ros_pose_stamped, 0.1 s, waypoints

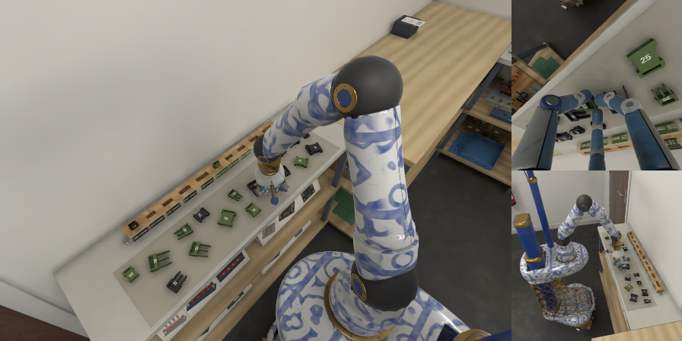R 451 -137 43, 11 -20 -97, 94 35 3, 17, tips 0 -18 146, 4 2 144, -23 14 148. Base. Camera 101 283 793, 45 -45 -77, -73 -69 -2
pose: {position: {x: 0.4506, y: -0.1374, z: 0.0427}, orientation: {x: 0.567, y: 0.816, z: -0.050, w: 0.102}}
gripper: {position: 0.0168}
thumb: {thumb_x: 0.0000, thumb_y: -0.0177, thumb_z: 0.1460}
index: {index_x: 0.0040, index_y: 0.0023, index_z: 0.1436}
middle: {middle_x: -0.0227, middle_y: 0.0144, middle_z: 0.1484}
base: {forward: 0.0000, left: 0.0000, turn_left: 0.000}

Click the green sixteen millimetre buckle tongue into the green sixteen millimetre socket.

pose: {position: {x: 0.5082, y: -0.1195, z: 0.0772}, orientation: {x: 0.707, y: 0.660, z: 0.160, w: 0.197}}
gripper: {position: 0.0166}
thumb: {thumb_x: 0.0000, thumb_y: -0.0187, thumb_z: 0.1462}
index: {index_x: 0.0042, index_y: 0.0024, index_z: 0.1437}
middle: {middle_x: -0.0207, middle_y: 0.0124, middle_z: 0.1473}
base: {forward: 0.0004, left: 0.0000, turn_left: -0.001}
